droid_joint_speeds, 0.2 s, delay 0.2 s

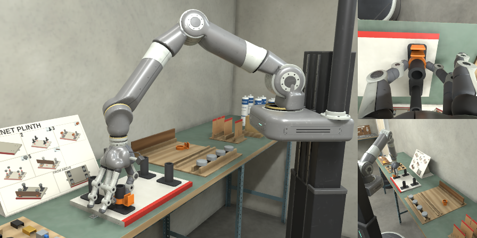R joints 2 57 22 89 -39 46 -31, 648 147 60, 0 2 -100, 62 78 1, 41, tips 0 -34 175, 30 103 173, 0 31 178, -30 98 175. Torso joints 918. Base. Camera 512 1193 535, -5 -98 -20, -100 5 1

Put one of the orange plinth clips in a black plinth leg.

[-0.01, 0.05, -0.02, -0.01, 0.00, -0.05, 0.02, 0.83, 0.000, 0.000, 0.000, 0.000, 0.000, 0.000, 0.000, 0.000, 0.000, 0.000, 0.000, 0.000, 0.000, 0.000, 0.000, 0.00]
